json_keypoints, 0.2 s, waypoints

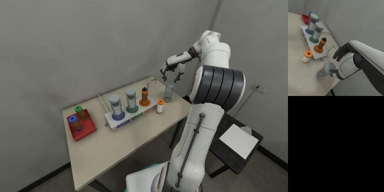R 574 -215 201, 4 7 -100, 57 82 8, 49, tips 22 31 177, 33 101 178, 9 100 179, -14 57 94, -30 55 84. Camera 22 131 609, 72 -21 -67, -28 -96 0
{"arm": {"points": [569.0, -222.7, 321.0, 554.1, -242.9, 198.8, 593.0, -186.5, 204.0], "thumb": [21.8, 30.7, 177.1], "index": [33.4, 101.2, 178.2], "middle": [8.6, 100.3, 178.6], "ring": [-13.8, 56.9, 93.6], "little": [-30.4, 55.1, 84.3]}}

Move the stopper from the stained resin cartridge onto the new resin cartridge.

{"arm": {"points": [565.0, -191.3, 340.9, 554.6, -201.9, 219.5, 587.0, -166.8, 223.1], "thumb": [21.3, 41.1, 177.1], "index": [33.4, 88.0, 178.3], "middle": [8.6, 87.3, 178.6], "ring": [-13.9, 57.1, 93.0], "little": [-30.2, 55.1, 84.5]}}
